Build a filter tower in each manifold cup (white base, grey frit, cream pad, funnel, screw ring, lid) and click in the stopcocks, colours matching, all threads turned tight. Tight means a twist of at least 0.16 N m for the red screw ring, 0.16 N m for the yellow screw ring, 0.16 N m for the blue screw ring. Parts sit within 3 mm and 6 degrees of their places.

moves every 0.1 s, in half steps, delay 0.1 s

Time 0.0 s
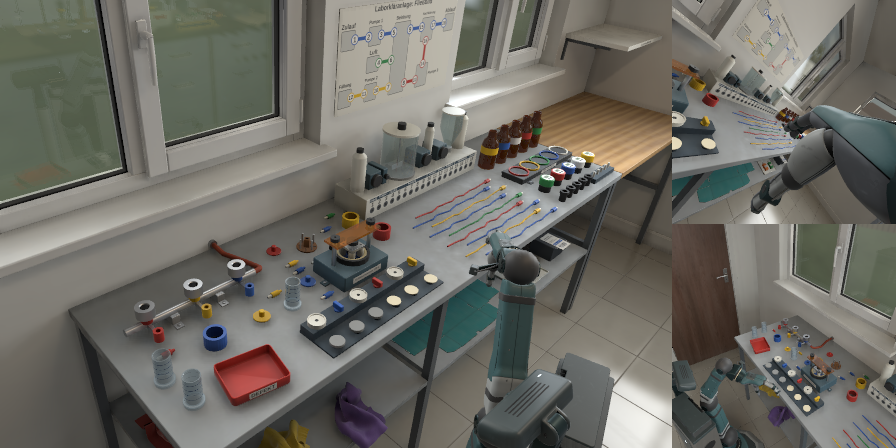C531 R609698536503588548515452587096t515488623i521606624m504606625e602747449

hold
R500498500
R500494500e500494500
R500486500e501486498
R500480500e499478497
R500474500e501472498
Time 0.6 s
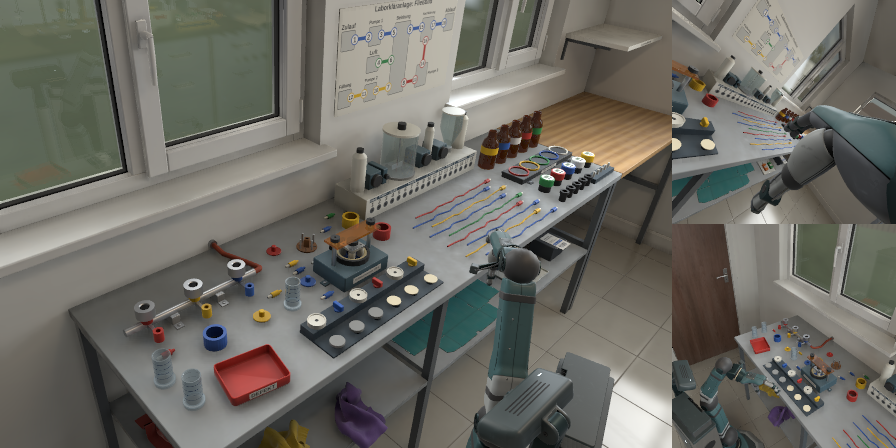C531 R609696536503588548515452587096t515488623i521606624m504606625e602745449

R500466500e501466498
R500460500e500460500
R500454500e500456504
R500450500e501454512
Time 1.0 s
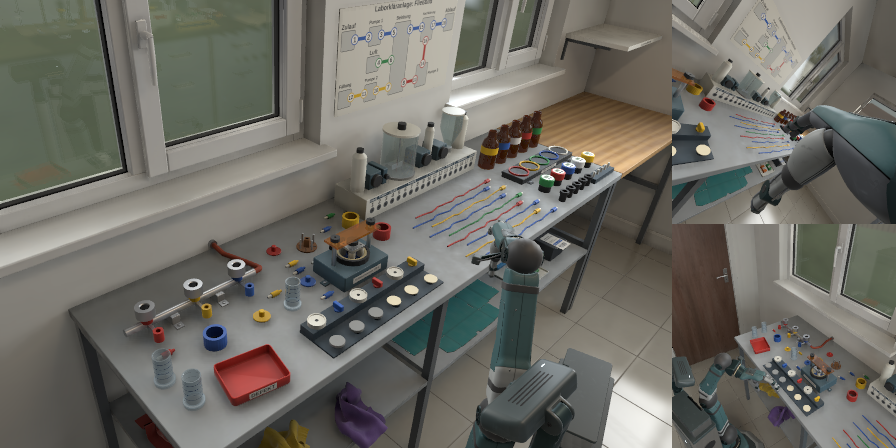C531 R609689536503588548515452587096t515488623i521606624m504606625e602738449

R499448502e502454514
R499452502e501456507
R500454500e501456503
R500458500e500458500
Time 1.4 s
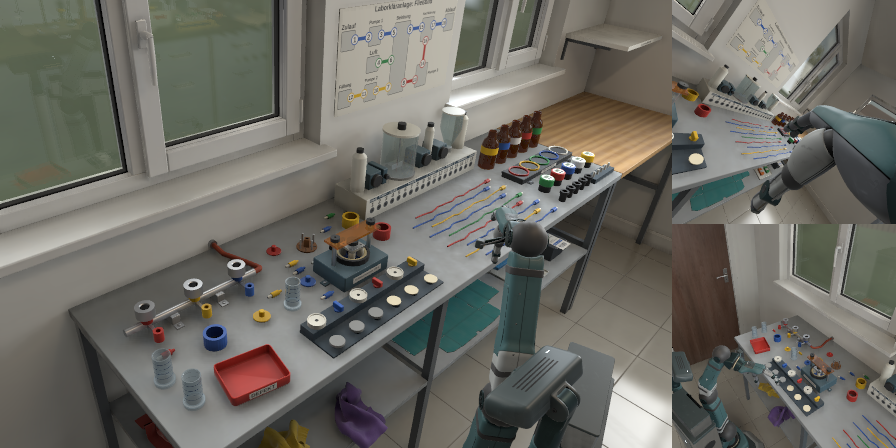C531 R609679536503588548514452587096t515488623i521606624m504606625e602729451

R500458500e500458500
R500456500e500458500
R500458500e500456496
R500458500e499456497
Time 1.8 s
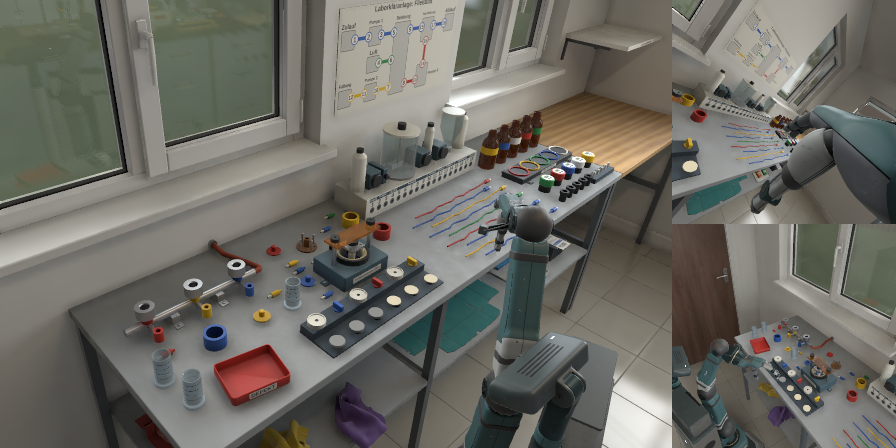C531 R609670536503588548515452587096t515488623i521606624m504606625e602720452

R500456500e499456502
R500456500e500458500
R500460500e500458496
R500460500e500458496
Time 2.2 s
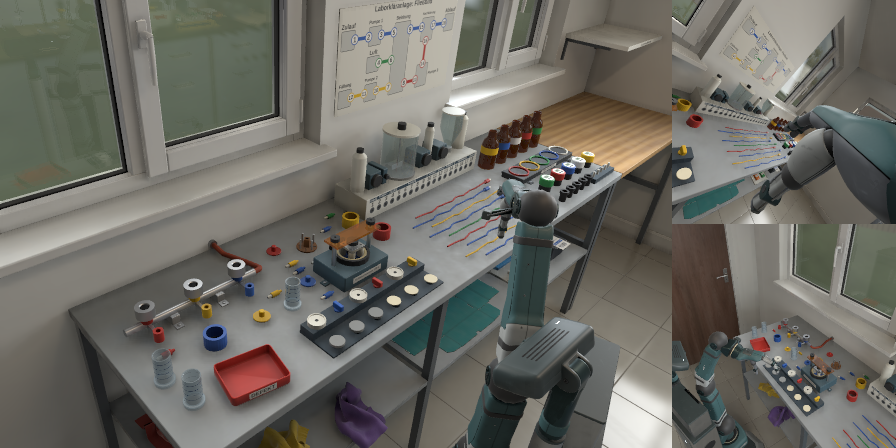C531 R609661536503588548515452587096t515488623i521606624m504606625e602711452

R499456502e501456503
R500456500e499456502
R500458500e500458500
R500458500e501458498
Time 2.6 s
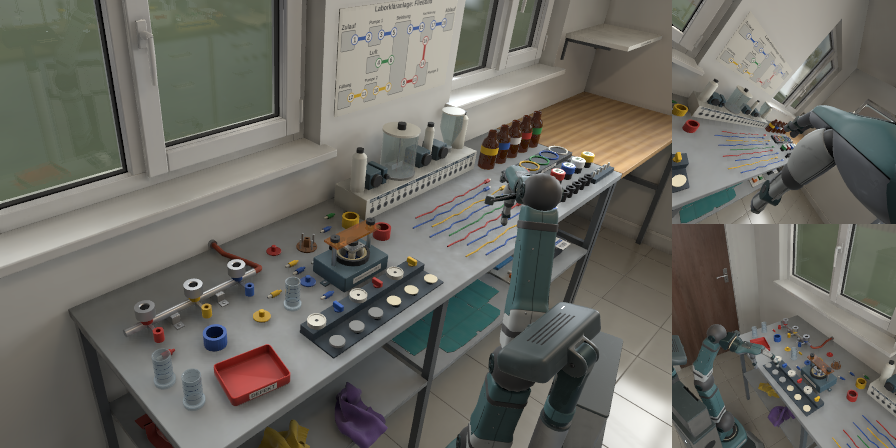C531 R609652536503588548514452587096t515488623i521606624m504606625e602702451

R500458500e499458497
R500456500e499456502
R500456500e499458502
R501458503e500458500
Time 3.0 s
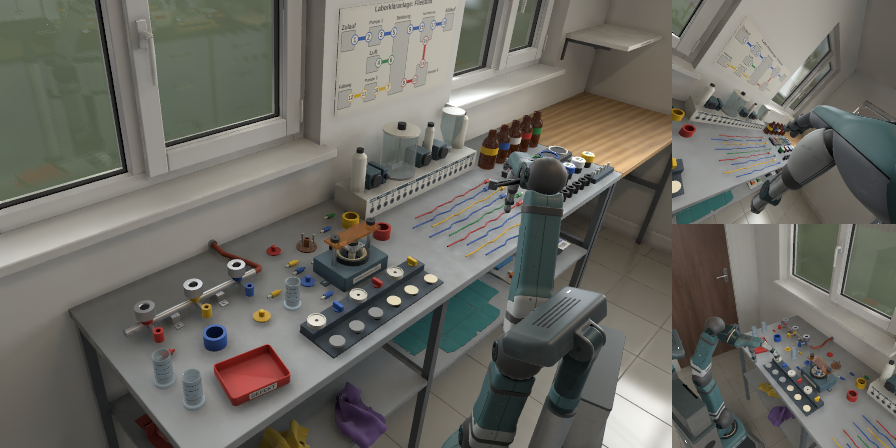C531 R609642536503588548515452587096t515488623i521606624m504606625e602691452

R500460500e500458496
R500456500e500458500
R500456500e500456500
R500456500e500456500
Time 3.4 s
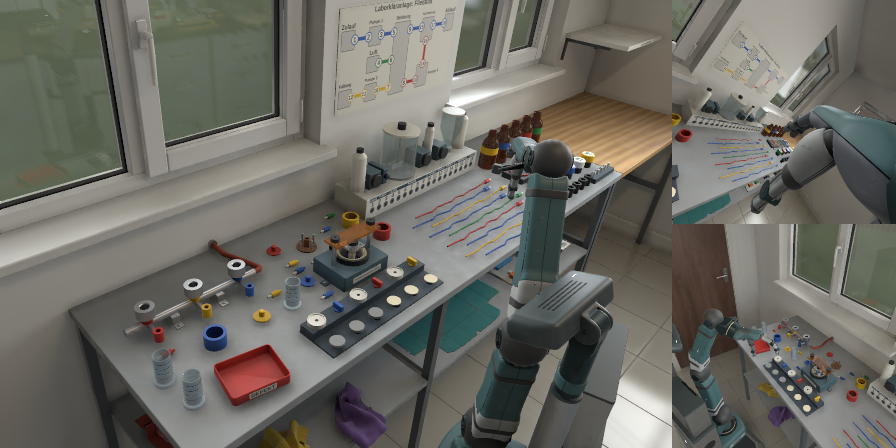C531 R609633536503588548515452587096t515488623i521606624m504606625e602682452

R500456500e500456500
R500458500e500458496
R500456500e500456500
R500456500e500456500
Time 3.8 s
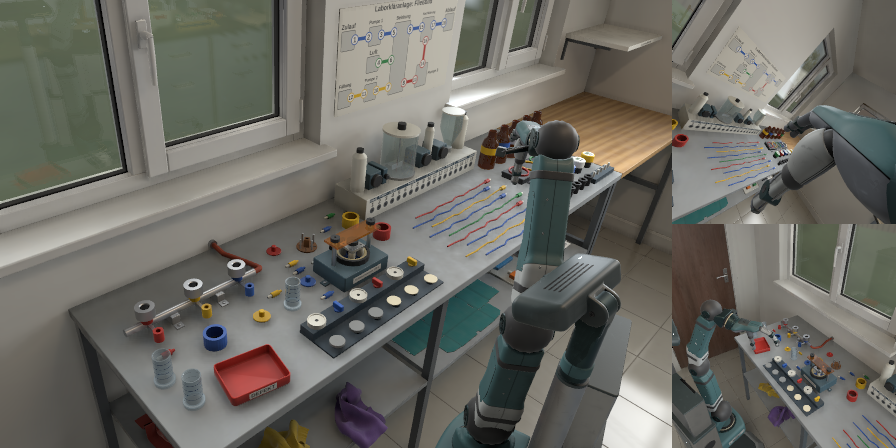C531 R609624536503588548515452587096t515488623i521606624m504606625e602673451

R499458502e499456497
R500458500e499456497
R501456498e501456498
R500456500e500456500
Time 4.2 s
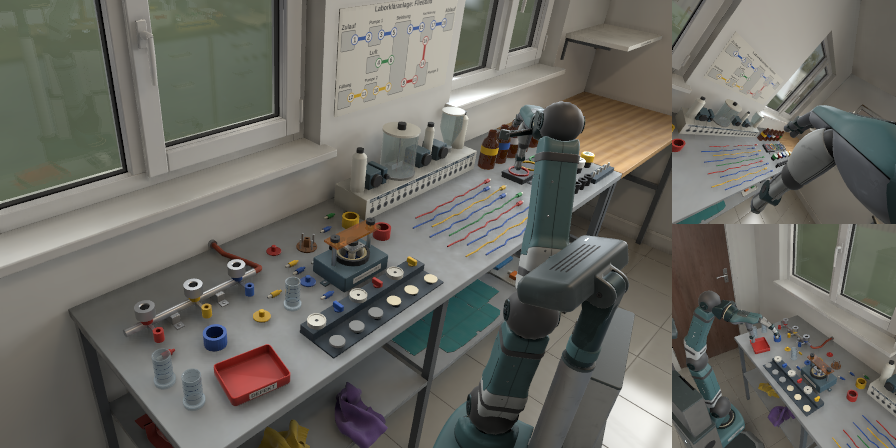C531 R609616536503588548515452587096t515488623i521606624m504606625e602666451

R499456502e500456500
R500454500e501456503
R500456500e500456500
R500460500e499458493
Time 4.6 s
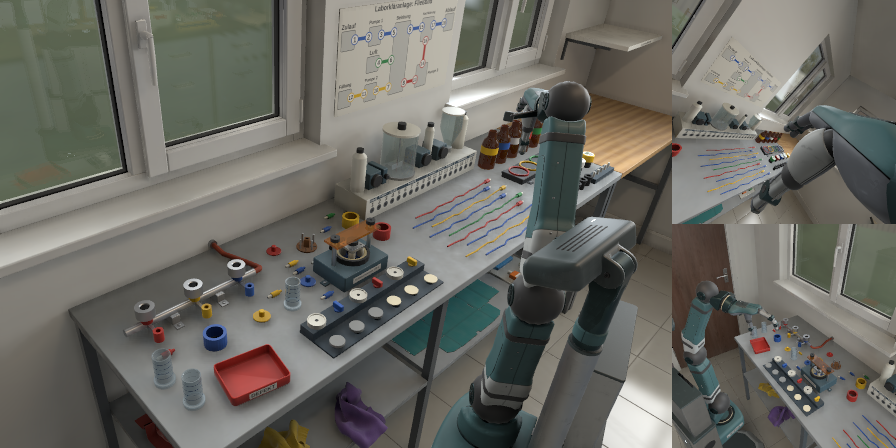C531 R609606536503588548515452587096t515488623i521606624m504606625e602657451

R500466500e497460483
R500474500e497466483
R500480500e498476490
R500486500e500486500
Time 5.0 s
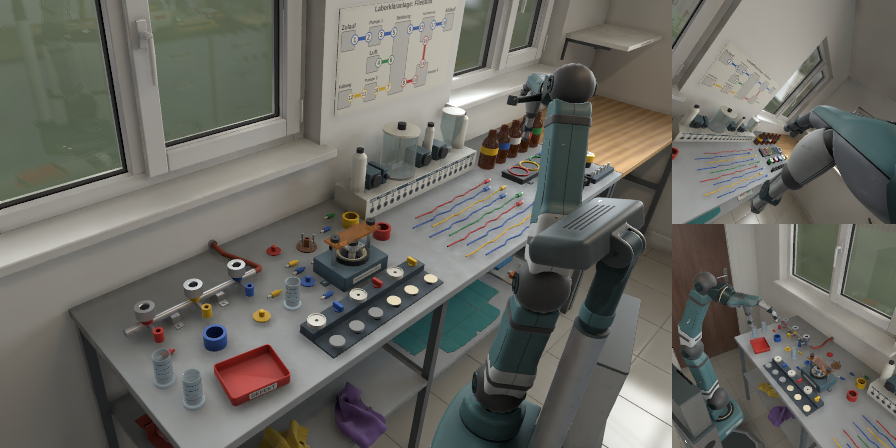C531 R609599536503588548515452587096t515488623i521606624m504606625e602648449

hold
R500498500
hold
hold
R500498500
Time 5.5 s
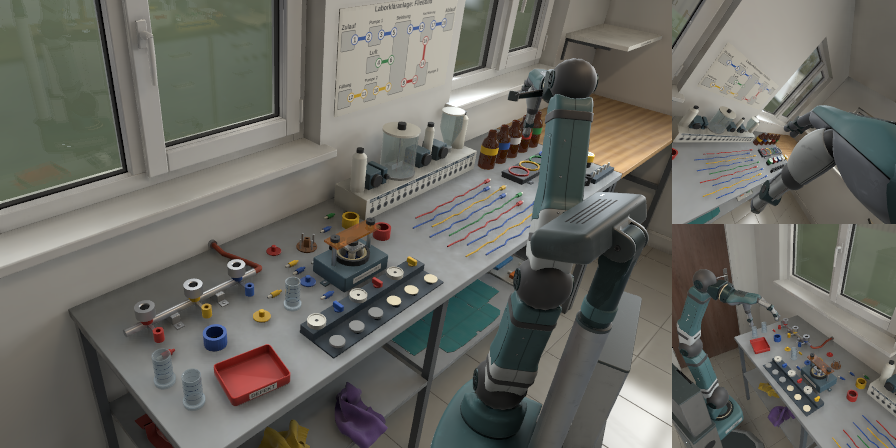C531 R609598536503588548515452587096t515488623i521606624m504606625e602647449

R500492500e500492500
R500482500e500482500
R500470500e500470500
R500462500e500462500
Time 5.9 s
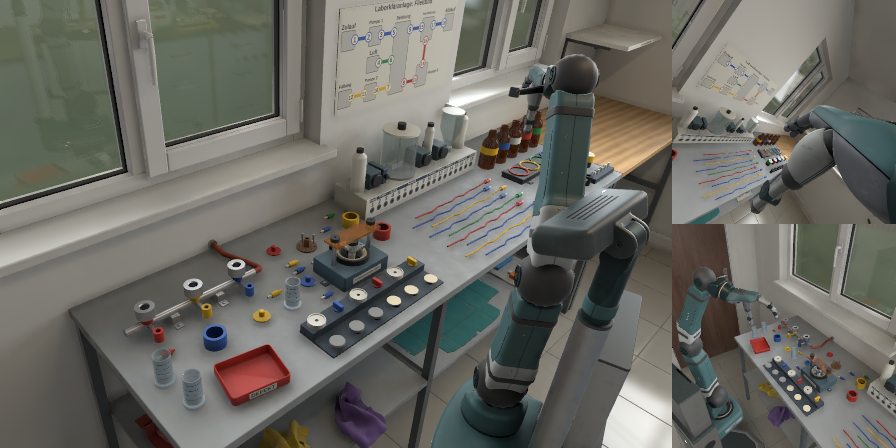C531 R609595536503588548515452587096t515488623i521606624m504606625e602645449

R500454500e500456504
R500446500e502454514
R499448502e502454514
R501452503e502456510
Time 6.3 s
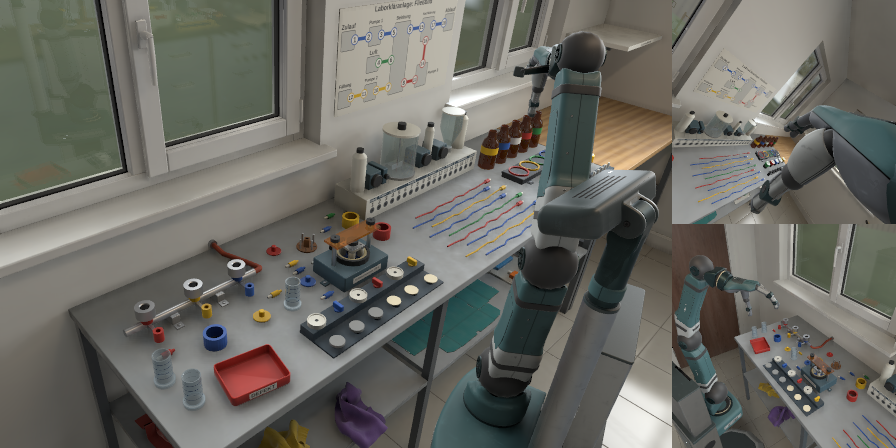C531 R609585536503588548515452587096t515488623i521606624m504606625e602636450

R500456500e501456503
R500458500e500458496
R500458500e500458496
R500456500e500456500
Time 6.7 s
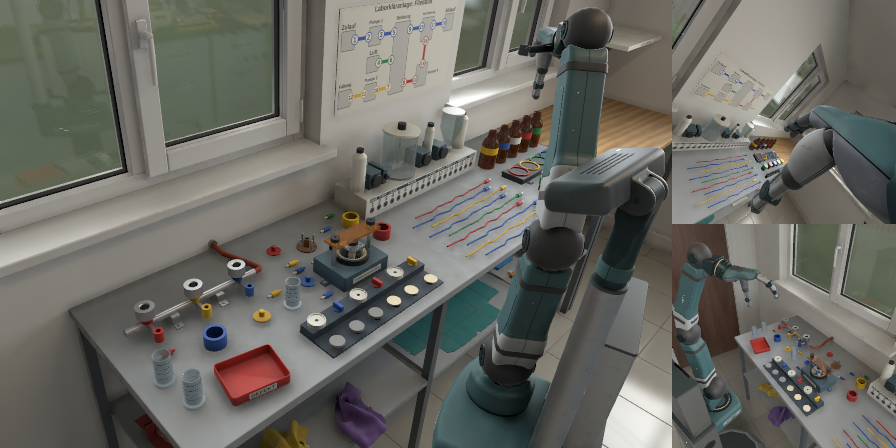C531 R609576536503588548515452587096t515488623i521606624m504606625e602627451

R500454500e501456503
R500458500e501456498
R500456500e500458500
R500458500e501458498
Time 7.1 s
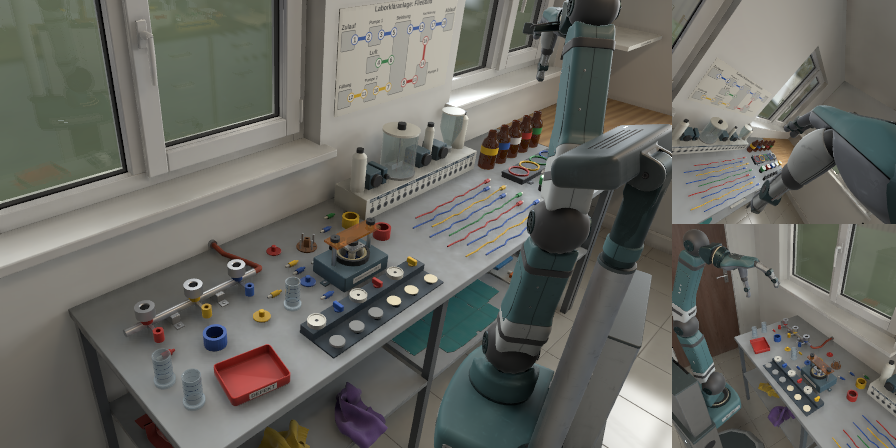C531 R609567536503588548515452587096t515488623i521606624m504606625e602618451

R500456500e500456500
R500456500e500456500
R500456500e499456502
R499460502e500458496
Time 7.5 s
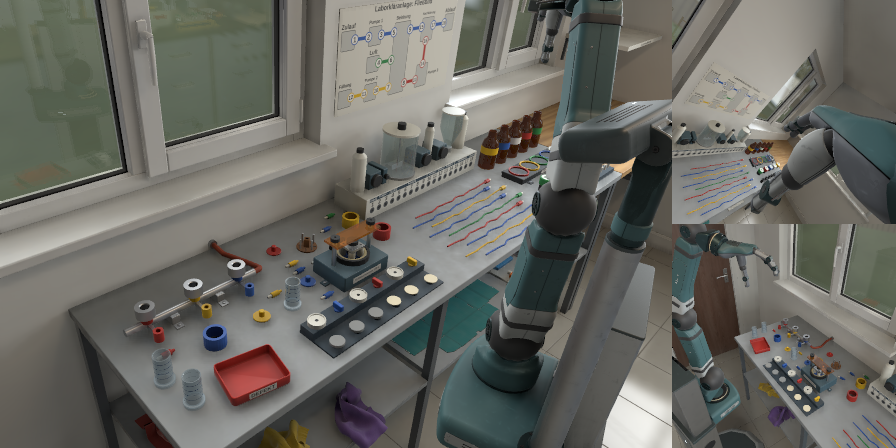C531 R609557536503588548515452587096t515488623i521606624m504606625e602609451

R500458500e501458498
R500458500e499458497
R500456500e499456502
R500458500e499458497
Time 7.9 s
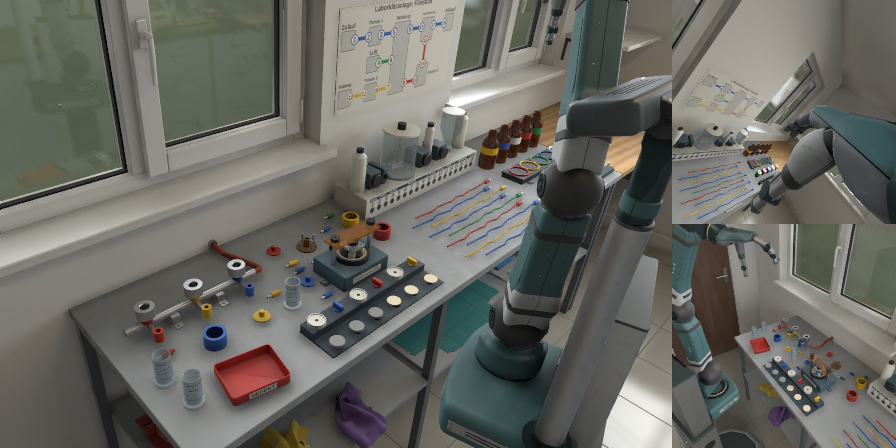C531 R609549536503588548515452587096t515488623i521606624m504606625e602600451

R500458500e499458497
R500460500e500458496
R500464500e498460490
R500472500e497464483
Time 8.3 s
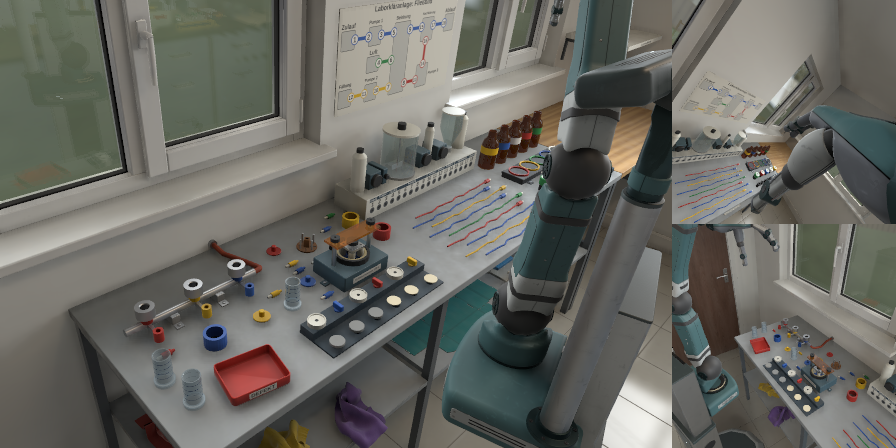C531 R609540536503588548515452587096t515488623i521606624m504606625e602591451

R500482500e499478488
hold
hold
R501500503t500501500i500499500m500499500
